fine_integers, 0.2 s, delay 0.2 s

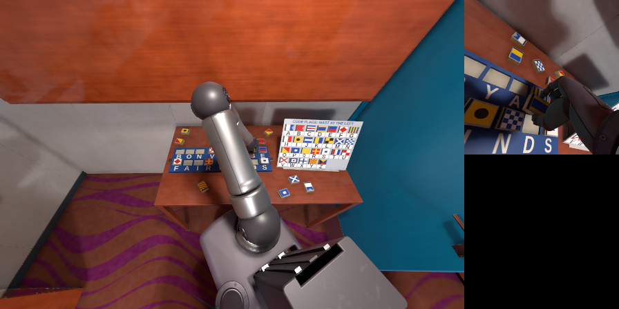R 460 -255 79, -7 -8 -99, 74 -67 0, 24, tips 15 20 124, 16 72 125, 6 45 63, -10 42 56, -22 41 51. Base. Camera 6 117 832, 52 -29 -81, -48 -88 0
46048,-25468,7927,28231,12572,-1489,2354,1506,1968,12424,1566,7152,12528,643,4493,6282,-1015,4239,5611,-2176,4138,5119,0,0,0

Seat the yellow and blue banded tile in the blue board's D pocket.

41458,-26553,5460,26441,15698,-1503,800,1596,3249,12143,1709,5799,12233,645,4499,6279,-1066,4198,5639,-2139,4137,5124,3,1,3
